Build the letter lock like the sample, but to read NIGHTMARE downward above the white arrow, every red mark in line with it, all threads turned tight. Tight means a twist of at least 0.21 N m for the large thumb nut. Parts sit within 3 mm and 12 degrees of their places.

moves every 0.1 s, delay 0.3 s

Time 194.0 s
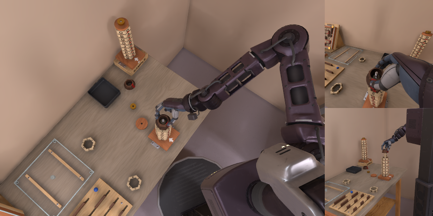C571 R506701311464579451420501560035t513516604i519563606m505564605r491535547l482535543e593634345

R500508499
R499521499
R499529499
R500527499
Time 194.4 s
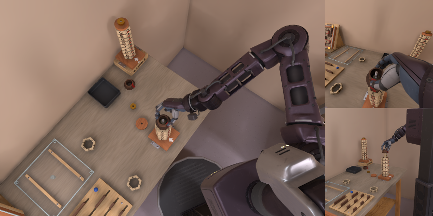C571 R506701311464579451420501560035t513516604i519564606m505564605r491535547l482535543e593635345

R500517499
R499508498
R499503498
hold
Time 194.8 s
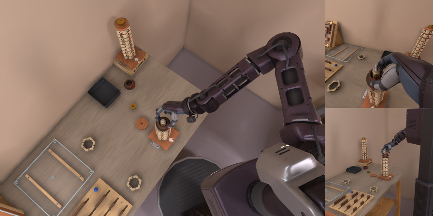C571 R506711311464579451420501560035t512516604i519564606m505564605r491535547l482535543e593645345

hold
Rt501513497i500493498m500493498r500501500
R499500500t500504500i500498500m500498500
Rt500499500i500501500m500501500r500499500
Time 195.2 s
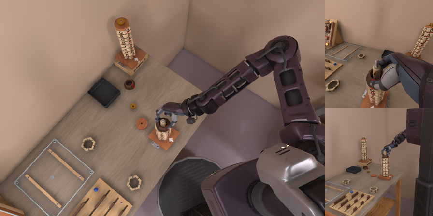C571 R506712311464579451420501560035t512516604i520563605m505564605r491535547l482535543e593646345

Rt500497500i499503500m500503500r500499500
Rt500496500i500505500m500505500
Rt500494500i500506500m500507500r500500503l501498502
Rm500504500r500499503l500499502
Rt500498500i500502500m500501500r500499506l500499503
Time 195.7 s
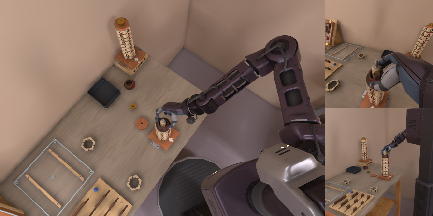C571 R506712311464580451420501560042t512513604i519567605m506567605r491535547l482535543e593646345

R501498501
R507490511501500500500
R511481524501499501500r500500502l501498503
R502479537501498501500
